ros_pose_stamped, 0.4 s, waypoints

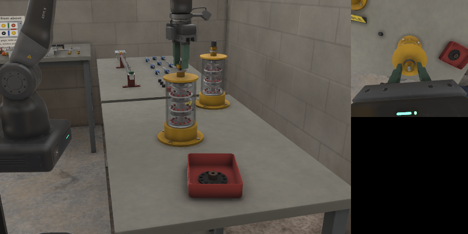R 569 7 254, 0 0 -100, 46 -89 0, 40. Base. Camera 527 -1110 475, 2 94 -34, 100 -2 0
pose: {position: {x: 0.5688, y: 0.0069, z: 0.2537}, orientation: {x: -0.971, y: -0.239, z: 0.000, w: 0.001}}
gripper: {position: 0.0400}
base: {forward: 0.0000, left: 0.0000, turn_left: 0.000}

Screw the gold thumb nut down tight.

pose: {position: {x: 0.5689, y: 0.0067, z: 0.2539}, orientation: {x: -0.906, y: -0.423, z: 0.002, w: 0.001}}
base: {forward: -0.0001, left: -0.0001, turn_left: 0.000}
